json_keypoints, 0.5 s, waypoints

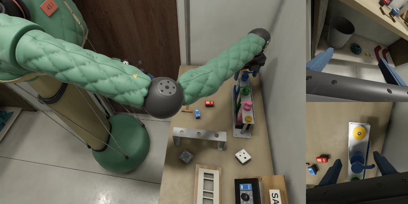R 911 -22 957, -1 0 -100, 98 19 -1, 77. L 397 130 756, 79 -43 -44, -31 -89 33, 110. Base. Camera 640 -683 1693, -19 57 -80, 98 8 -17
{"right": {"points": [912.6, -22.7, 1077.3, 863.5, -31.3, 957.9, 958.6, -13.1, 956.8]}, "left": {"points": [302.7, 181.8, 808.8, 377.0, 71.8, 776.9, 417.1, 188.0, 734.6]}, "base": [0.0, 0.0, 0.000]}

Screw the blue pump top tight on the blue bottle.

{"right": {"points": [911.7, -23.2, 1076.1, 876.8, -56.8, 956.1, 947.0, 10.0, 956.1]}, "left": {"points": [302.8, 181.7, 808.9, 377.0, 71.8, 776.9, 417.2, 188.0, 734.6]}, "base": [0.0, 0.2, 0.000]}
